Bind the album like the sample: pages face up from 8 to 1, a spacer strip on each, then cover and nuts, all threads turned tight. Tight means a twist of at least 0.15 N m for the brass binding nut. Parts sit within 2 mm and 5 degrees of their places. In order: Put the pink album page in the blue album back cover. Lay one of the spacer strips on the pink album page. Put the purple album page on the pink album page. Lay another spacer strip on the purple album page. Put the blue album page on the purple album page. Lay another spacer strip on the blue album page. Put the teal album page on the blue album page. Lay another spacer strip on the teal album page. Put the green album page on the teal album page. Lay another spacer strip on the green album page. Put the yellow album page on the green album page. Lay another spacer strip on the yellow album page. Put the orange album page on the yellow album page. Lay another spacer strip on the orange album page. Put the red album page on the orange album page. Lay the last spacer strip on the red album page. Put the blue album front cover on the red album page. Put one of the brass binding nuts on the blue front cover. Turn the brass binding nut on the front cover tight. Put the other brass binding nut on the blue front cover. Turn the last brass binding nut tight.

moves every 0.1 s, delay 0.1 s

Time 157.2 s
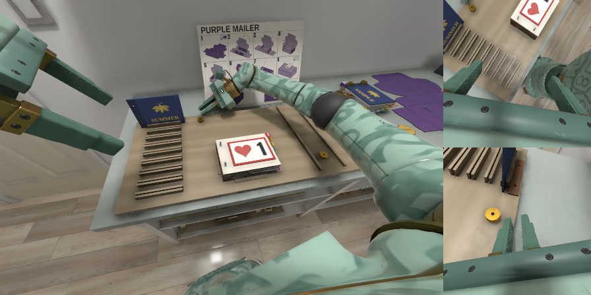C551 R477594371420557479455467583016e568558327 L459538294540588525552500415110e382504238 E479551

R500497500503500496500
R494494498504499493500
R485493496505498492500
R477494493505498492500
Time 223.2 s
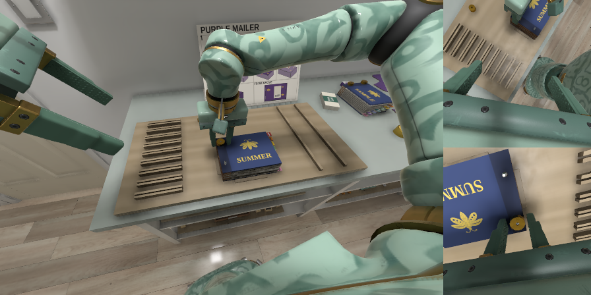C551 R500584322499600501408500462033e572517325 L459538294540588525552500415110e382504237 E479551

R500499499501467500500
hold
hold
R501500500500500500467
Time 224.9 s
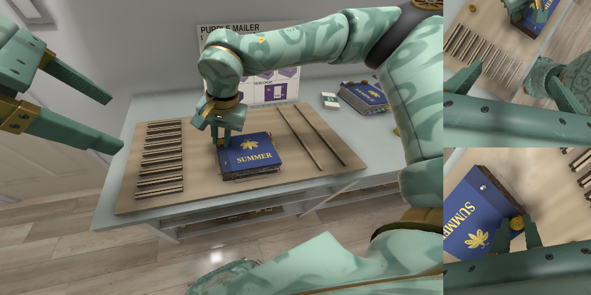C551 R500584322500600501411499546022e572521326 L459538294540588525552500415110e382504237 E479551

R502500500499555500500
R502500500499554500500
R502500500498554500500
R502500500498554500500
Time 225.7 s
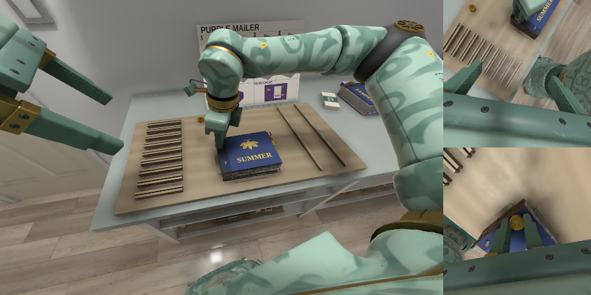C551 R499584322499600501545500589022e573529327 L459538294540588525552500415110e382504237 E479551

R503500500498554499500
R502500500498555500500
R503500500499555500500
R503500500499549500500
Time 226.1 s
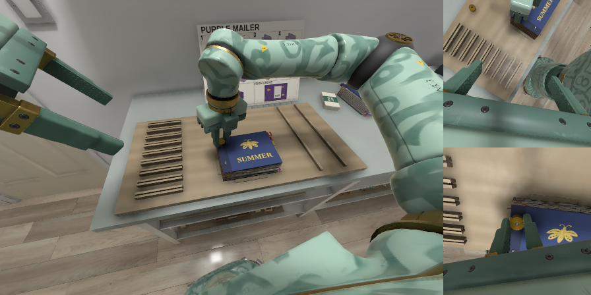C551 R499584322499600501594501533022e573533328 L459538294540588525552500415110e382504237 E479551

R503500500499539499500
R503500500499532499500
R502500500499530500500
R503500499499530500500
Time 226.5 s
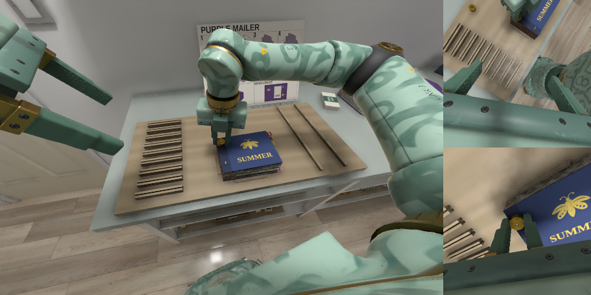C551 R499584322499600501598501480023e573536328 L459538294540588525552500415110e382504237 E479551

R503500499499530500500
R503500499499530499500
R502500499499529499500
R502500499499522500500
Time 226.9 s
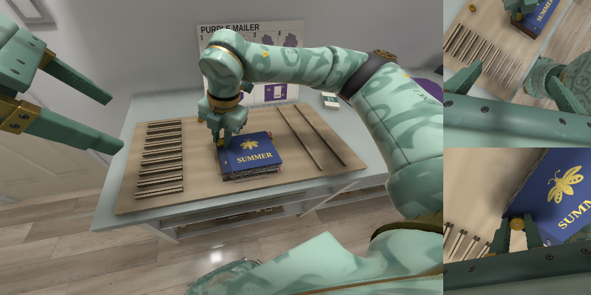C551 R500584322499600501580501440023e572539328 L459538294540588525552500415110e382504237 E479551

R501500499500510500500
hold
hold
R501499499500507500500
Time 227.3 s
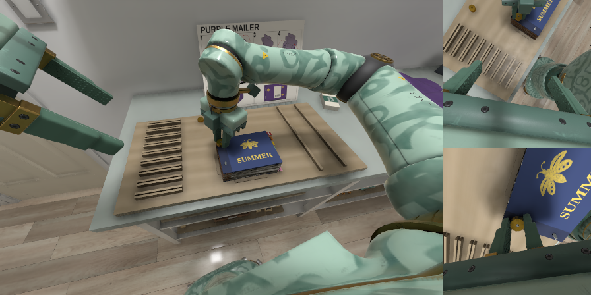C551 R500584322499600501571501430022e572539328 L459538294540588525552500415110e382504237 E479551

R501500499500514500500
R500499499500499500500
hold
hold
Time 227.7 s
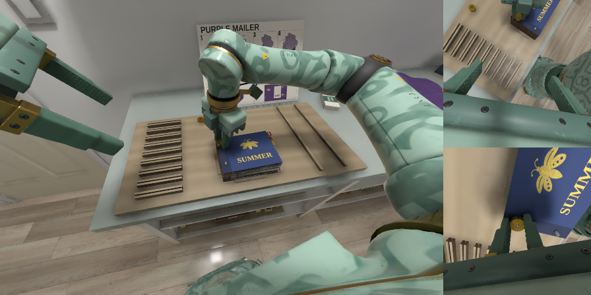C551 R500584322499600501570501428022e572539328 L459538294540588525552500415110e382504237 E479551

hold
hold
R501499500500504500500
R501499500500508500500
R500499500500511500500
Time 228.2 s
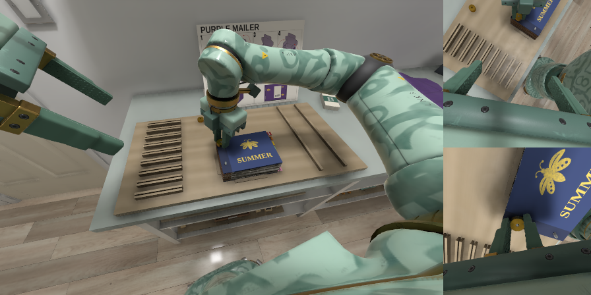C551 R500584322500600501568501427022e572540328 L459538294540588525552500415110e382504237 E479551

R500499499500511500500
hold
hold
hold
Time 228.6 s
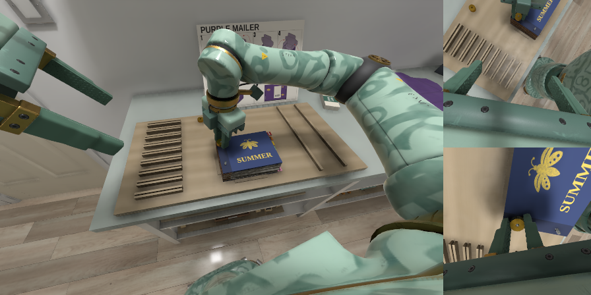C551 R500584322500600501560501420023e572540328 L459538294540588525552500415110e382504237 E479551

R500500499500501501511
hold
hold
R500499500
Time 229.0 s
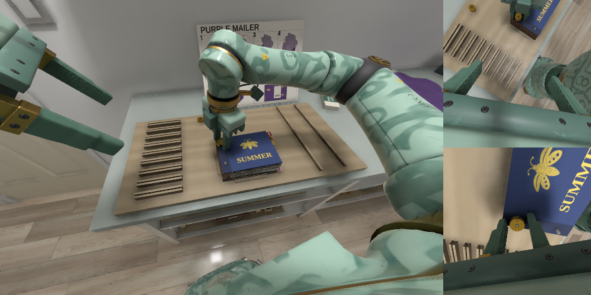C551 R500584322499600501559501419034e572541328 L459538294540588525552500415110e382504237 E479551

R501497500
R501494500
R499489501500499500500
R497483504500497500500
R493480512500493501500
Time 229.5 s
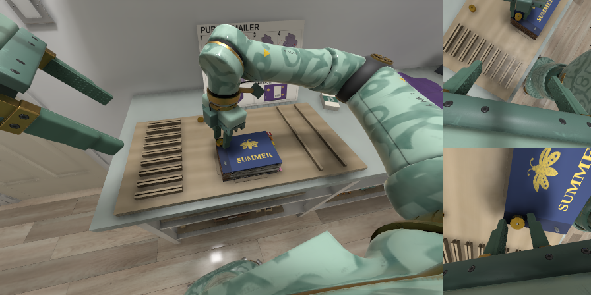C551 R499581322499600501560501420034e571538328 L459538294540588525552500415110e382504237 E479551

R487482523500488501500
R481491534500483501500
R477503541500480501500
R475514545501477501500
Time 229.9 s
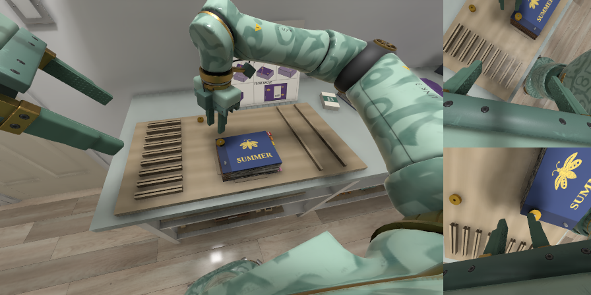C551 R493575333498600499574501433034e565533329 L459538294540588525552500415110e382504237 E479551

R475519546502476501500
R476521544502478500500
R478522541502480499500
R483520533502483499500
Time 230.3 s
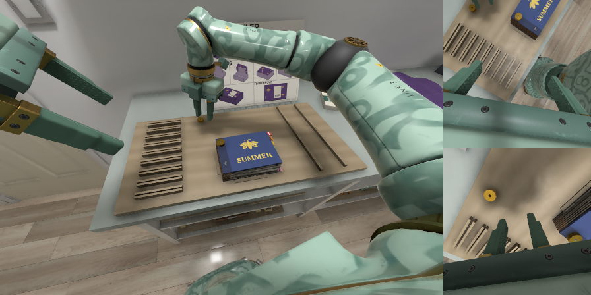C551 R483583352499600498592501460034e550534329 L459538294540588525553500415110e382504237 E479551

R489515523502488499500
R494509512502494500500
hold
R499501501501499500500
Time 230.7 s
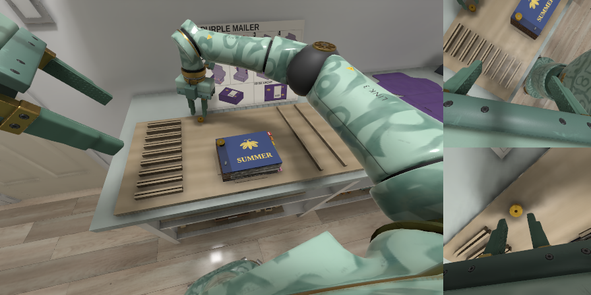C551 R478588360500600499596500474034e544535328 L459538294540588525552500415110e382504237 E479551

R500500500
hold
hold
R501503500
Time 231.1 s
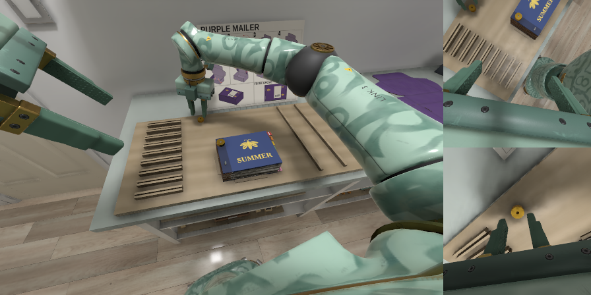C551 R478589360500600500597500474034e544535328 L459538294540588525552500415110e382504237 E479551

R501507501
R502510502
R502512503
R502512502
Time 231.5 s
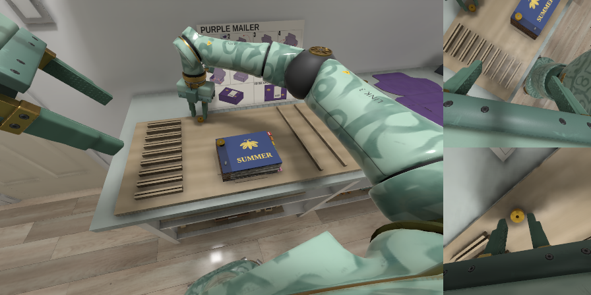C551 R479593361500600500597500474034e544537328 L459538294540588525552500415110e382504237 E479551

R501511500
R501507499
R500504500
R500502500
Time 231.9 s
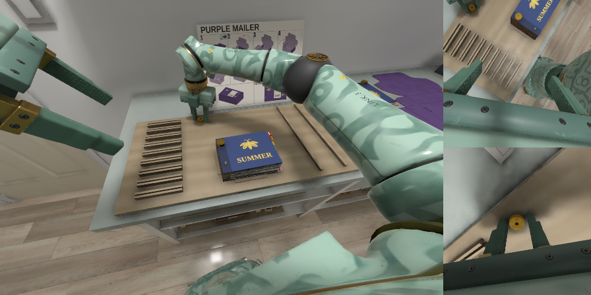C551 R479596361500600500597500474034e544539328 L459538294540588525552500415110e382504237 E479551

hold
hold
hold
R500499499501500500467
hold
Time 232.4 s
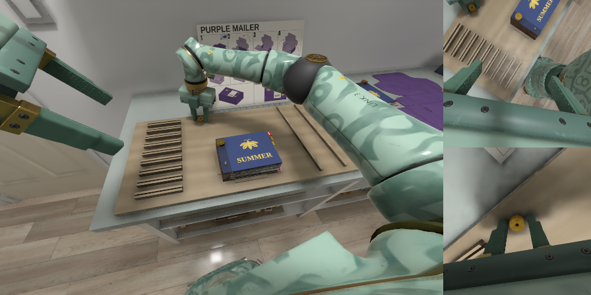C551 R479596361500600500597500474029e544540328 L459538294540588525552500415110e382504237 E479551

R501499500500500500500
hold
R500497499
R500493498
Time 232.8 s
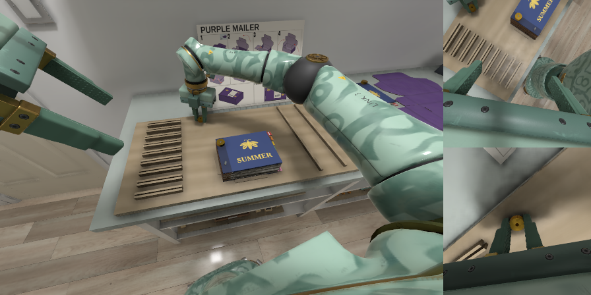C551 R479596361500600500597500474022e544539328 L459538294540588525552500415110e382504237 E479551

R502487493
R506480485500502499500
R512475473500503499500
R516475460500504498500
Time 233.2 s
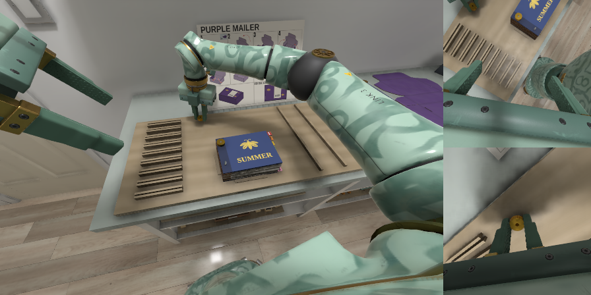C551 R481590357501600501596500473022e549535329 L459538294540588525552500415110e382504237 E479551

R520476451499505497500
R521477447499505497500
R521479445499505498500
R521483444499506499500
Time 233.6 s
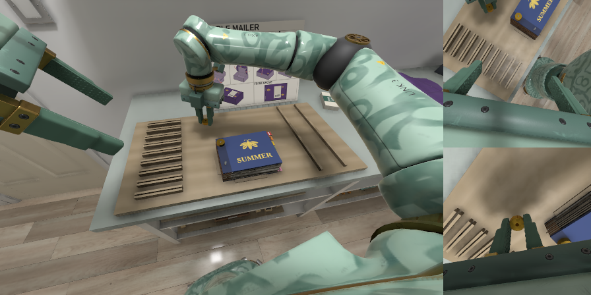C551 R489581338503600502594498466022e561531329 L459538294540588525552500415110e382504237 E479551

R522488444498506500500
R522493443498506501500e518509499
R520498447498506502500
R516502456499505502500
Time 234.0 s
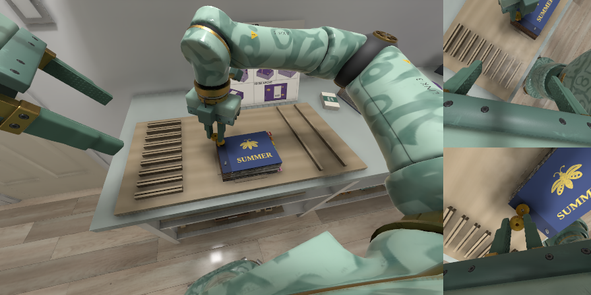C551 R498577315502600501591499458022e568533329 L459538294540588525552500415110e381504237 E479551

R511504469499503501500
R507505482
R503504492499501500500
hold
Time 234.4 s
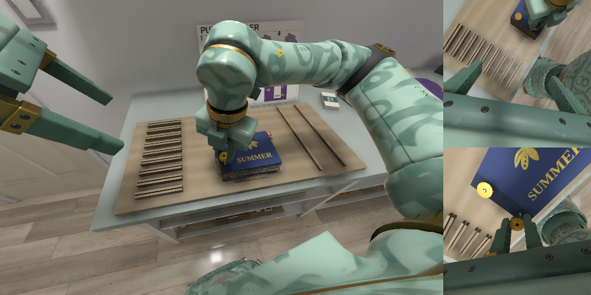C551 R502579304500600501589500455022e570536329 L459538294540588525552500415110e382504237 E479551

hold
hold
R500500500
R501502500
R501504500499500501500
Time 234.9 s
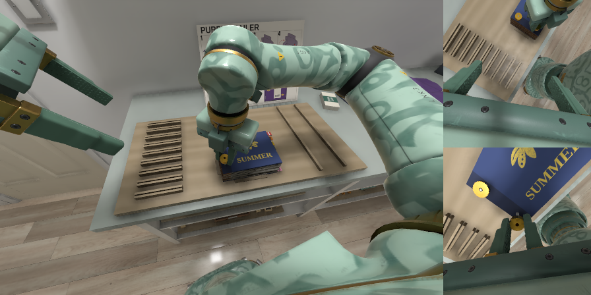C551 R502579304500600501589500455022e570537329 L459538294540588525552500415110e382504237 E479551

R502504501
R501504501
R501505500
R500505499
